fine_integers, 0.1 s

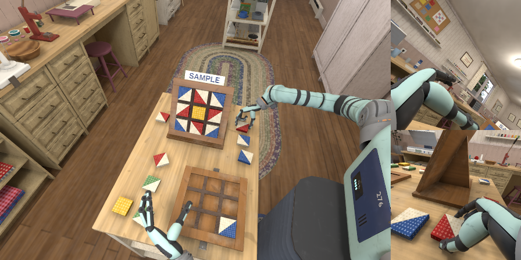R 434 -335 17, -3 60 -80, 100 5 0, 32, tips 13 8 105, 13 70 106, 6 36 58. L 537 189 254, 22 -97 14, -92 -25 -29, 81, tips 13 10 103, 18 -89 104, 3 -89 105. Base. Camera 430 315 705, 22 -59 -77, -92 -38 3
43358,-33541,1677,-17935,-18926,-6007,3214,1262,846,10468,1283,6999,10569,553,3642,5825,53672,18854,25444,11428,-12284,16684,8060,1268,1026,10333,1784,-8897,10429,341,-8946,10527,0,0,0

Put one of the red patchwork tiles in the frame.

43449,-33565,2221,-17935,-18925,-6010,1730,1358,2264,10320,1378,5658,10426,553,3641,5577,53657,18867,25448,11420,-12287,16693,8060,1267,1024,10334,1784,-8896,10429,341,-8944,10527,-2,0,0
